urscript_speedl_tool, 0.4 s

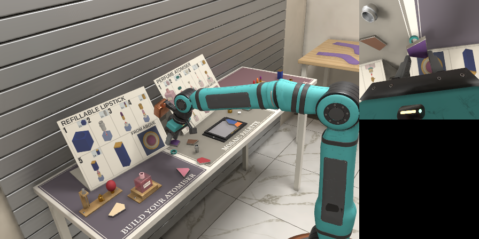R -110 748 1213, -38 90 21, -58 -6 -81, 45. Camera 1701, -5 47 88, 100 10 0

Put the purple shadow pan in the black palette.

speedl(in_tool([0.009, -0.178, -0.030, 0.11, -0.13, 0.99]), a=5)
rq_move(170)
